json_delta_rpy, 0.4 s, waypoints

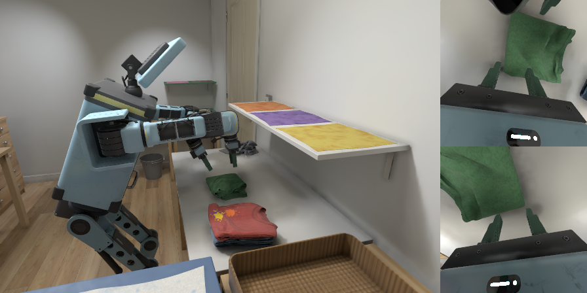R 550 47 95, 11 -9 -99, 3 100 -8, 51. L 417 42 93, 44 -7 -89, 5 -99 10, 52. Base. Camera 232 -1105 598, 20 92 -33, 98 -21 -1

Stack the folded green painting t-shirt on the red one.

{"right": {"position": {"x": 0.3, "y": 2.7, "z": -1.2}, "rotation": {"roll": -1.0, "pitch": 0.3, "yaw": 4.4}}, "left": {"position": {"x": 1.3, "y": 3.2, "z": -0.8}, "rotation": {"roll": -0.6, "pitch": 0.0, "yaw": 0.0}}}
